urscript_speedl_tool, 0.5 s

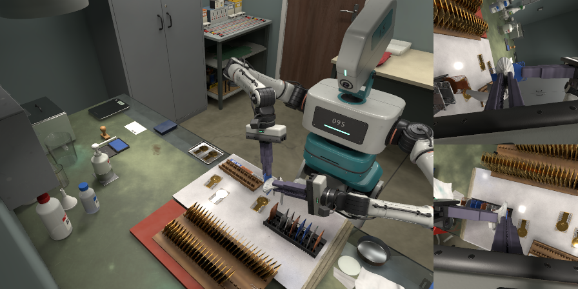R 156 699 763, 7 95 -31, -79 24 57, 1. L 188 739 733, -78 25 57, -15 -96 22, 10. Base. Camera 942, -2 60 80, 100 3 0

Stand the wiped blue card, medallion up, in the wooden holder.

speedl(in_tool([0.000, 0.000, 0.000, 0.00, 0.00, 0.00]), a=5) # right
rq_move(255) # right
speedl(in_tool([-0.056, -0.006, -0.001, 0.00, 0.00, 0.00]), a=5) # left
rq_move(255) # left
set_base([0.000, 0.000, 0.000])
